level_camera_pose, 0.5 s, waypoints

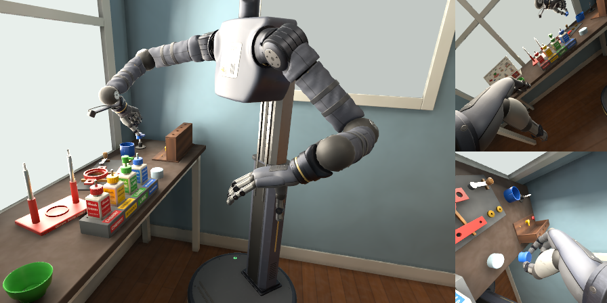R -381 357 1226, 49 86 11, -21 -1 98, 11, tips 15 29 124, 15 65 125, 7 45 62, -10 42 56, -22 42 51. L 81 347 602, -25 97 8, 92 26 -29, 96, tips 15 12 123, 21 -106 124, 4 -106 125, -13 -107 122, -28 -104 102. Base. Camera 1362, 1 33 94, 100 -4 0
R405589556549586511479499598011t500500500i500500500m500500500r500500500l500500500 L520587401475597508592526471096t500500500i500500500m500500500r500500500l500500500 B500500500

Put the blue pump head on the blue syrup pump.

R412588525545587521459499591000t502510497i502489497m500499501l501500500
